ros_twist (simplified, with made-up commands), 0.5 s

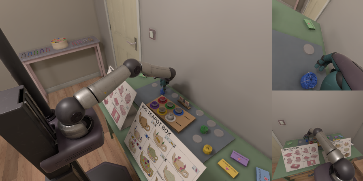R 745 228 70, 0 0 -100, 46 89 0, 55, tips 15 12 124, 24 82 126, 7 82 125, -10 40 66, -21 39 60. Base. Camera 113 -509 816, 36 70 -62, 86 -50 -7

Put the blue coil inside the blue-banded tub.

twist: {linear: {x: 0.002, y: 0.000, z: -0.036}, angular: {x: 0.00, y: 0.00, z: 0.00}}
gripper: {position: 0.047}
thumb: {thumb_x: 0.001, thumb_y: 0.005, thumb_z: 0.000}
index: {index_x: 0.000, index_y: -0.007, index_z: 0.000}
middle: {middle_x: 0.000, middle_y: -0.007, middle_z: 0.000}
ring: {ring_x: 0.000, ring_y: 0.002, ring_z: 0.000}
little: {little_x: 0.001, little_y: -0.001, little_z: 0.002}
cmd_vel: {linear: {x: 0.000, y: 0.000}, angular: {z: 0.000}}
